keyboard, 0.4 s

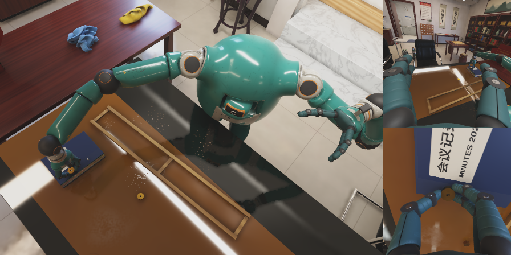R -412 1085 401, 0 100 0, 51 0 86, 17, tips 0 -18 145, 12 17 146, -12 17 146. L 421 623 362, -89 7 -45, -46 -6 89, 126, tips 0 75 145, 12 -74 147, -12 -74 147. Base. Camera 1904, 8 86 51, 100 -9 0

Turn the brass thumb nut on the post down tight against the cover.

R> w1 e48 x15 thumb 0 -1 0 index 0 1 0 middle 0 1 0
